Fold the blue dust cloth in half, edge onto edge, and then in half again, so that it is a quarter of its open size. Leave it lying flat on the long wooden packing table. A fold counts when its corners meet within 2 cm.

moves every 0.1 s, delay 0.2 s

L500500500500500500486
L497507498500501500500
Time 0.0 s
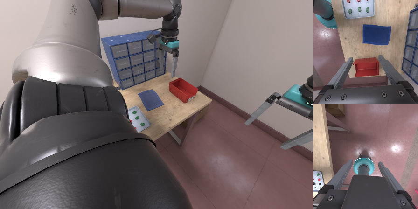C546 R577573287500600500559500419080e594523222 L511570368500600500441500581080e453504332

L493518494501503501474
L489530490501504501500
L487537488501504501478
L485542486502505500500
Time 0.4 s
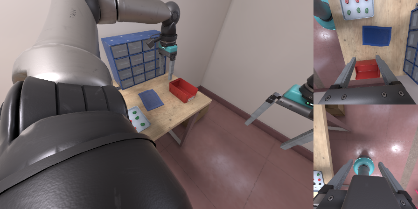C546 R577573287500600500559500419080e594523222 L509575367499600501444499583057e452506332

L485543486502505500481
L486543487501504501500
L487543489501504501500
L489542490501505501500
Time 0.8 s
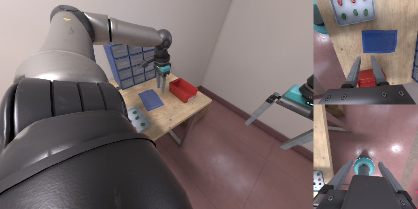C546 R577573287500600500559500419080e594523222 L502593361499600503449497586026e444517331

L490541491501505501500
L493534494501503501500
L497526497501501500500
L499516499
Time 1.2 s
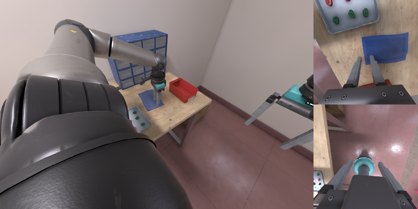C546 R577573287500600500559500419080e594523222 L497611357497600504455495589025e441523331

L500506500
hold
hold
hold
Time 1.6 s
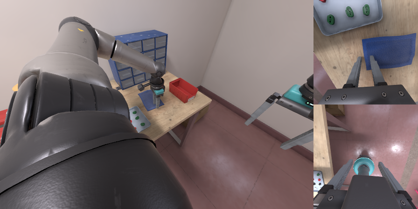C546 R577573287500600500559500419080e594523222 L497617356498600505456494589025e444522333

hold
L499504500
L499511501500499500500
L499513501
L500511500
L500507500
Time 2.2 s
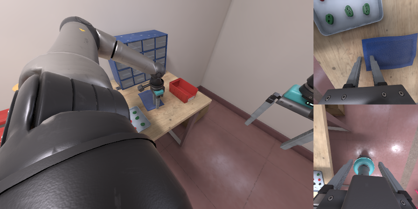C546 R577573287500600500559500419080e594523222 L497619356498600505455494589025e446522333

L500505500
L499504500
L500503500
L500502500
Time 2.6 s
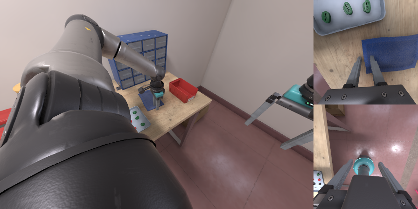C546 R577573287500600500559500419080e594523223 L497622357497600505455494589026e448521334

L500502500499500500474
hold
hold
hold
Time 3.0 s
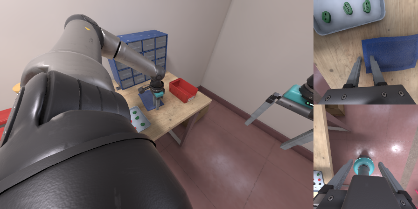C546 R577573287500600500559500419080e594523222 L497621357497600505455494589024e448521334

L499503498
hold
hold
hold
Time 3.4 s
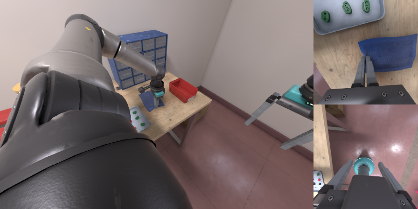C546 R577573287500600500559500419080e594523222 L497621357497600505455494589003e448521334

L496488503498499499500
L494474509497499499500
L492468516497500499500
L490469522498500500500
L487475529498500500500
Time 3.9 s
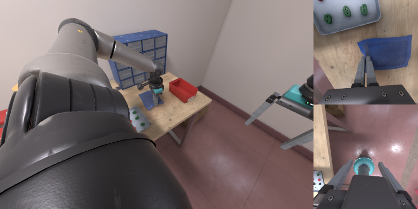C546 R577573287500600500559500419080e594523222 L496616359499600503454497589003e442524332

L484483533498500499500
L483496535498500499500
L484506533498500500500
L491506522499500500500
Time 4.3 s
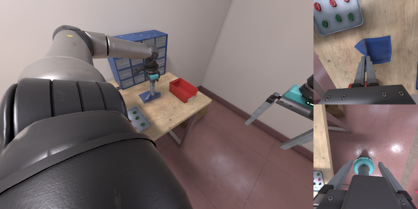C546 R577573287500600500559500419080e594523222 L490605371500600500454500589003e439526330

L498503508
L500500501
hold
hold
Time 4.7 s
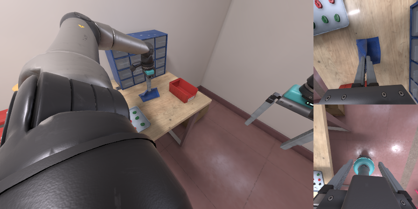C546 R577573287500600500559500419080e594523222 L486607380501600498454502589003e446520333

hold
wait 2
L500502501
L497510510
L495519518499500499500
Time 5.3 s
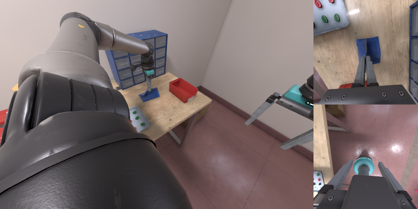C546 R577573287500600500559500419080e594523222 L486607380501600498454502589003e446520333

L495525518498500499500
L496525513499500499514
L497516506e513506504
Le505499501
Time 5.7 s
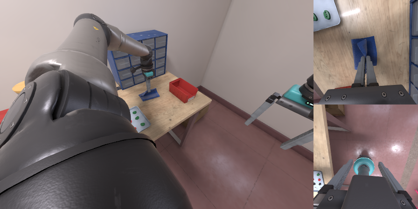C546 R577573287500600500559500419080e594523222 L485614386501600497454504589003e454521336

hold
L500499501500500500507
L497496504
L495491507500500500503
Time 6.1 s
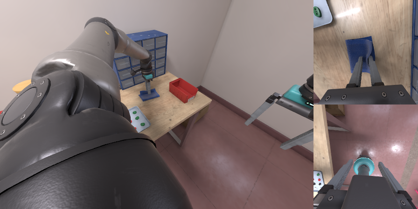C546 R577573287500600500559500419080e594523222 L484618387502600497454504589017e458523337

L495486509
L495484509500502500500
L496486506502512502500
L497489501504522503500
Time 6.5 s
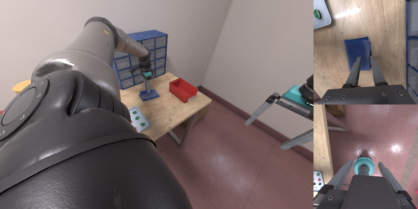C546 R577574287500600500559500419080e594523222 L482614390502600497454504589027e458522337

L496491496506527504500
L493492494506528504503
L492494492506529504500
L491497490505528504500
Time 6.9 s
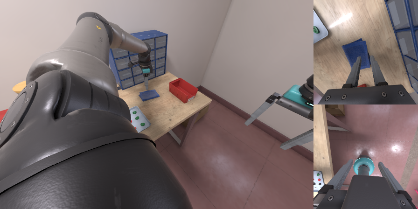C546 R577574287500600500559500419080e594523222 L480609391498600502480497598027e453520336

L493500489505525503500e464541484
L495502491504521503500e469561482
L495503493505520503500e479557481
L491503493505523504500e483541480
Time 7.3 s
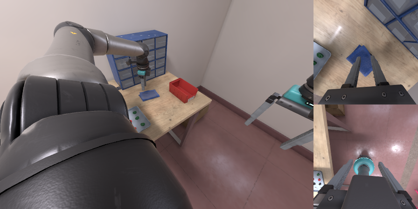C546 R577574287500600500559500419080e594523222 L477607387495599512521490597030e438528330

L490504491506526504500e483528480
L491507491506527504500
L492510492506527504500
L495510495506528504500
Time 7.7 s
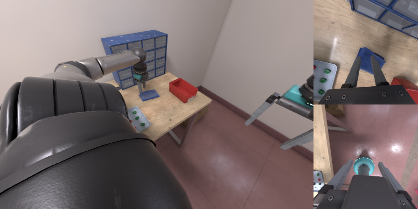C546 R577573287500600500559500419080e594523222 L474609383497598521554484583030e430548321

L496511496505526504500
L498509498503515503500
L500507499
hold
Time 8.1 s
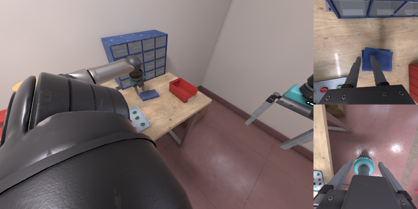C546 R577573287500600500559500419080e594523222 L472613380501595530583482553030e424553313

L500501500
hold
hold
L496502505497500504500
L493504510494501509500
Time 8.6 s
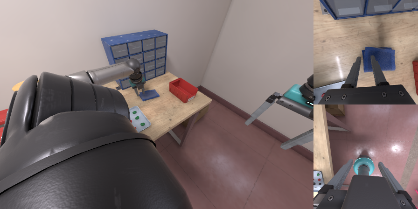C546 R577573287500600500559500419080e594523222 L471615380501595531585483549030e424553313

L491507515493501512500
L488508517493500512500e526458532
L489508514496500507500e522459525
L493507508e512472513
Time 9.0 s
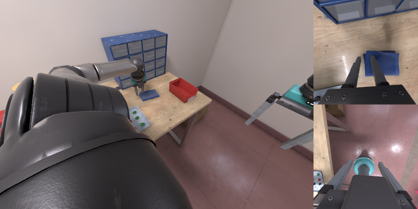C546 R577573287500600500559500419080e594523222 L469617384491597524587496549030e429546321

L496506501500500501500e505489504
L499502501e502498500
hold
hold
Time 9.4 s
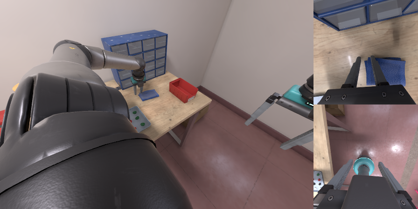C546 R577573287500600500559500419080e594523222 L465619388484597521587504549030e436534328

hold
L501496499
L500492500500498499500
L501491501500487496500
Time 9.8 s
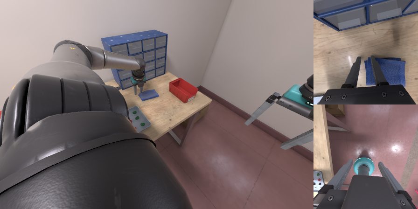C546 R577573287500600500559500419080e594523222 L465620388484596521587503550030e435534328

L503492501499476494500
L507492503498471493500e520462515
L509492505499469493497e526463516
L512494505499469493500
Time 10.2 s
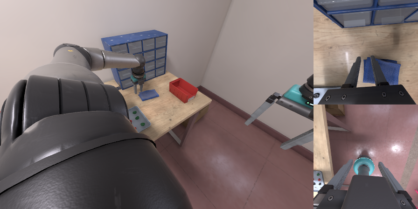C546 R577573287500600500559500419080e594523222 L466616388486597517576500564030e436534328

L513497504498470492500
L513498505499470492500
L513498505499470492500
L513499505499470492500
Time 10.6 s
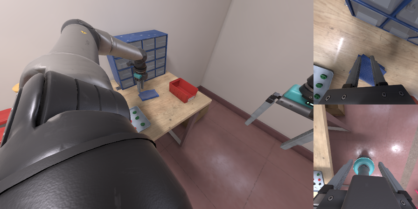C546 R577573287500600500559500419080e594523222 L471614390490599509539495592027e446523333

L512500505499470493500
L511501505499470493500
L510502505499472493500
L507504503499482495500
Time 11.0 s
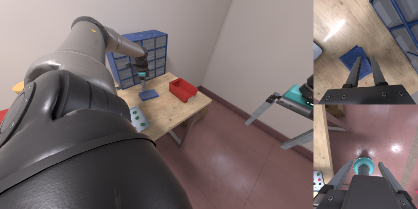C546 R577573287500600500559500419080e594523222 L477614392498600505494495600027e451522335

L505504502
L502503501
hold
hold
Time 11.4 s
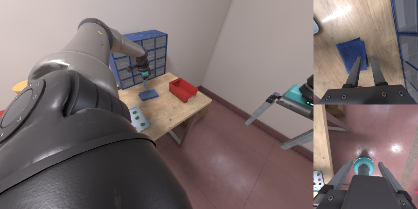C546 R577573287500600500559500419080e594523222 L480615394504600504467497594027e454523336

hold
L500506499
L500511499
L500511499e510500503
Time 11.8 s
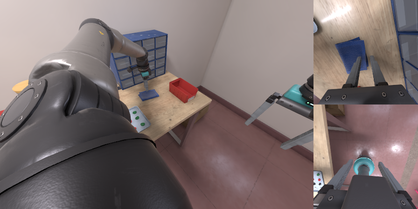C546 R577573287500600500559500419080e594523222 L480615394504600504467497594027e454523336

L501508500e511497502
Le507497501
hold
L499500500
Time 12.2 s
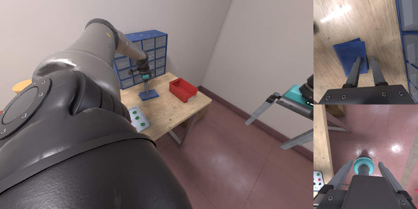C546 R577573287500600500559500419080e594523222 L480620394504600504467497594027e458524337

L499500500500500500473
hold
hold
hold
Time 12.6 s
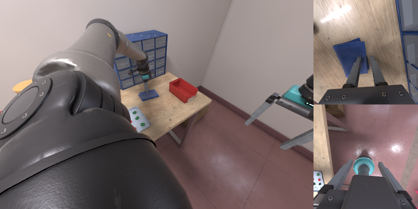C546 R577574287500600500559500419080e594523222 L480620394504600504467497594022e458524337

hold
hold
hold
hold
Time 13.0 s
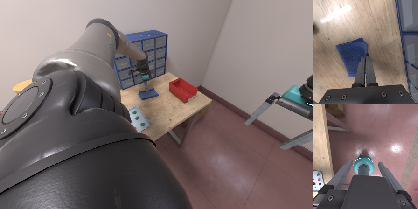C546 R577574287500600500559500419080e594523222 L480620394504600504467497594002e458524337

L501493499
L501486498
L501483496500497500500
L499484494500493500500
L498488495500492500500
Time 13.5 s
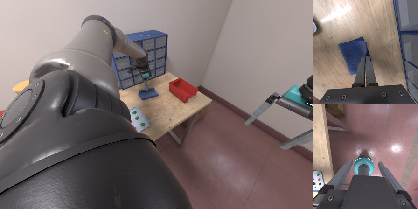C546 R577574287500600500559500419080e594523222 L480616393504600505467497594002e457522337

L498493497499492500500
L499498498
hold
L500500500
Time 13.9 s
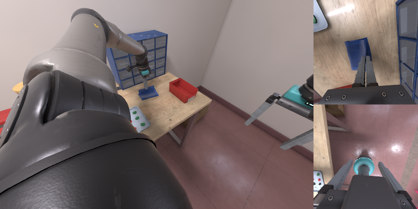C546 R577574287500600500559500419080e594523222 L480611391504600504457498590002e453518335

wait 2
L499504501501499500500
L497509502
L497513503500499500500
L498514504
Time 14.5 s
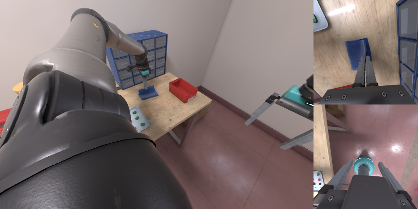C546 R577574287500600500559500419080e594523222 L480612392504600505456497590002e453518335

L499512503
L499509502500500500515
hold
hold
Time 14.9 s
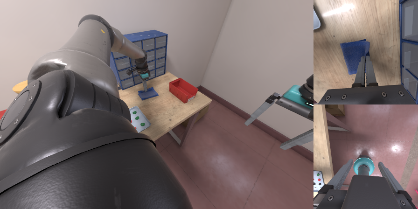C546 R577574287500600500559500419080e594523222 L478618393504600505455497589002e455522336

L500500500
L499500501500500500507
L498496504
L496491507500500500503
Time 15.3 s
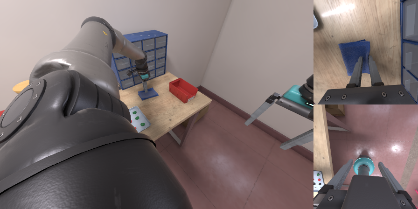C546 R577574287500600500559500419080e594523222 L478619393504600505455498589017e456522337

L495486509
L494484509500501501500
L496486505502512502500
L498489501504523504500
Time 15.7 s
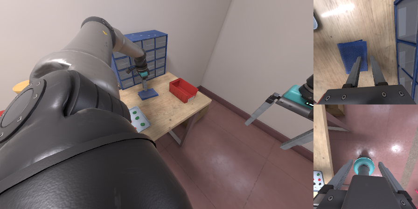C546 R577574287500600500559500419080e594523222 L477615396504600505455497589027e456522337

L497491495505528505500e486489495
L497491492505528505503
L497493489505528505500
L497496487505529505500
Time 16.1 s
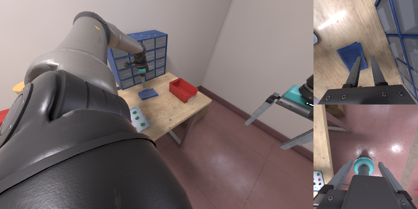C546 R577574287500600500559500419080e594523222 L475610396501600509482491598027e452519335

L497499486505529505500e484489491
L497501486505528505500
L496502486505528506500
L496505486505528506500
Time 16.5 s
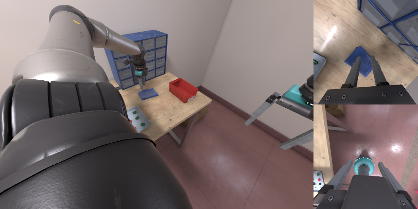C546 R577573287500600500559500419080e594523222 L474608391499599517526484595030e443516331

L496507488505528505500
L497509489504529505500
L498510492504528505500
L499510494505526505500
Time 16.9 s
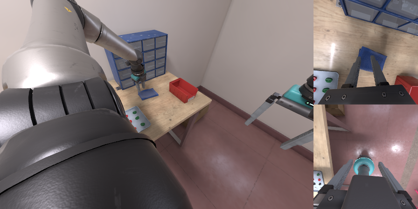C546 R577573287500600500559500419080e594523222 L472610385499597526564481574030e441508328

L499509496503516503500
L499507498
hold
L500501501
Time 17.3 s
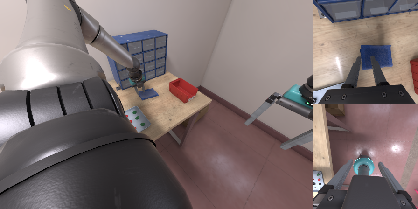C546 R577573287500600500559500419080e594523222 L471614382503595531587482546030e441507328

hold
hold
L500502500
L498509503
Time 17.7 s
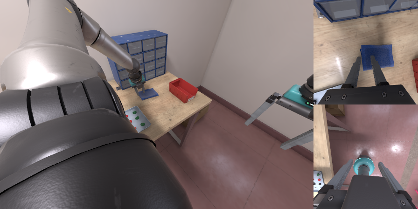C546 R577573287500600500559500419080e594523222 L471615382503595531587482546030e441508328

L496517506
L497518505
L499513503500500500470
hold
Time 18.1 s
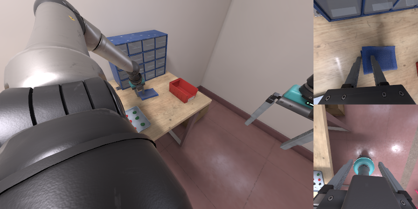C546 R577573287500600500559500419080e594523222 L470620383503595531587483546030e440513329

L500507501
L504505503
L501504501
hold
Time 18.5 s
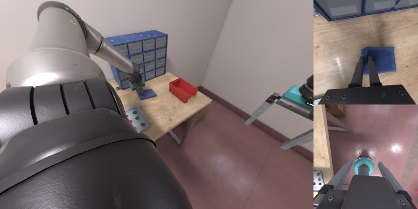C546 R577573287500600500559500419080e594523222 L470620384503595531587483546009e439515329

hold
hold
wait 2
Le493510498
Le488515496
